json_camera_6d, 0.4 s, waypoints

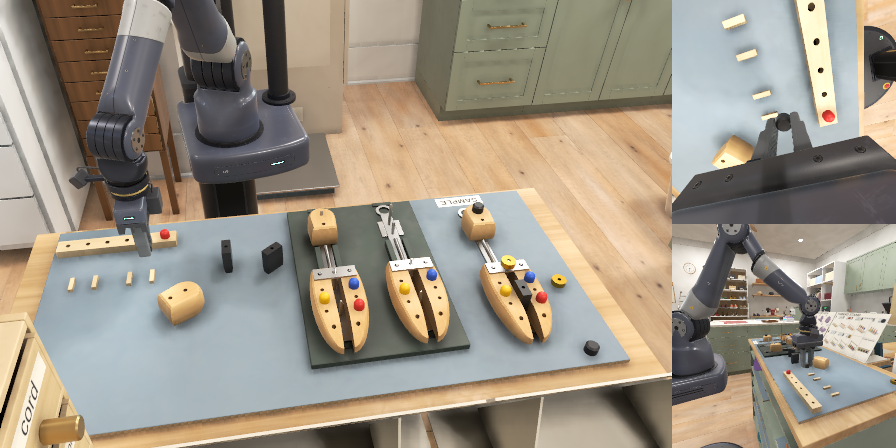R -344 37 1036, -1 77 64, -18 -63 75, 21. Base. Camera 766, 1 -77 -64
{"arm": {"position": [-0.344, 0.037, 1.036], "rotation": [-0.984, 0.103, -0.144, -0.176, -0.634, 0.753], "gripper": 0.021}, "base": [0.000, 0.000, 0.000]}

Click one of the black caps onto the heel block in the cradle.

{"arm": {"position": [-0.220, -0.030, 1.026], "rotation": [-0.888, 0.288, -0.359, -0.459, -0.573, 0.678], "gripper": 0.012}, "base": [0.000, 0.000, 0.000]}
